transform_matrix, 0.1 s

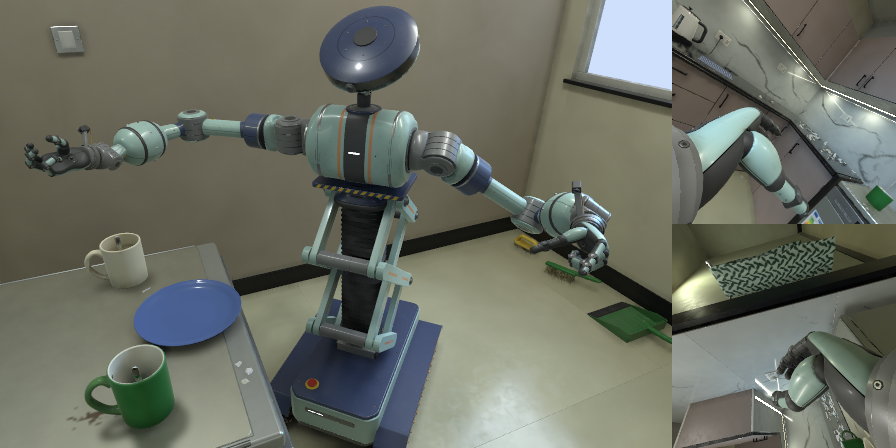R 586 -591 247, 57 48 67, 81 -44 -38, 26, tips 15 26 124, 23 67 125, 6 67 125, -10 40 66. L 409 532 99, 70 -68 -23, -71 -68 -16, 72, tips 15 12 123, 15 -105 124, 6 -43 74, -10 -40 66. Camera 1265 417 586, -81 -33 -48, -38 93 0
right matrix: -0.114 0.811 0.574 0.586 -0.760 -0.443 0.476 -0.591 0.640 -0.382 0.667 0.247; gripper: 0.026; thumb: 0.015 0.026 0.124; index: 0.023 0.067 0.125; middle: 0.006 0.067 0.125; ring: -0.010 0.040 0.066
left matrix: 0.046 -0.713 0.700 0.409 -0.274 -0.683 -0.678 0.532 0.961 -0.160 -0.227 0.099; gripper: 0.072; thumb: 0.015 0.012 0.123; index: 0.015 -0.105 0.124; middle: 0.006 -0.043 0.074; ring: -0.010 -0.040 0.066

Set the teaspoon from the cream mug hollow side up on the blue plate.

right matrix: -0.166 0.824 0.541 0.619 -0.851 -0.397 0.344 -0.588 0.498 -0.404 0.767 0.260; index: 0.024 0.066 0.125; middle: 0.006 0.067 0.124; ring: -0.010 0.040 0.065
left matrix: 0.045 -0.713 0.700 0.409 -0.273 -0.682 -0.678 0.532 0.961 -0.160 -0.225 0.098; gripper: 0.071; index: 0.015 -0.106 0.124; middle: 0.006 -0.044 0.074
